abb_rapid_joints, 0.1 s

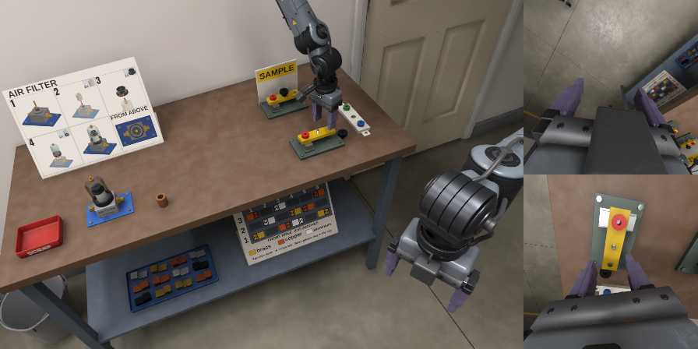R joints -2 66 -90 105 2 -39 -81, 26 -342 92, 0 0 -100, -18 -98 0, 52. L joints 11 -2 -14 91 1 -103 12, 483 140 282, 0 0 -100, 0 -100 0, 94. Torso joints 787. Base. Camera 839 172 882, -48 -49 -73, -63 77 -10
T_ROB_R: MoveAbsJ [-1.8,66.0,-90.4,104.6,2.4,-38.6,-81.0], vmax, fine, tool0;
T_ROB_R: g_MoveTo 51.8;
T_ROB_L: MoveAbsJ [10.9,-2.4,-13.6,91.5,1.4,-102.6,12.4], vmax, fine, tool0;
T_ROB_L: g_MoveTo 94.0;
Set_torso [786.5];
Set_base [0.0,0.0,0.0];

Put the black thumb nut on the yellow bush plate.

T_ROB_R: MoveAbsJ [-5.5,60.7,-93.2,101.4,10.7,-40.3,-85.0], vmax, fine, tool0;
T_ROB_L: MoveAbsJ [10.9,-2.4,-13.7,91.4,1.4,-102.6,12.5], vmax, fine, tool0;
Set_base [0.0,-0.1,0.0];
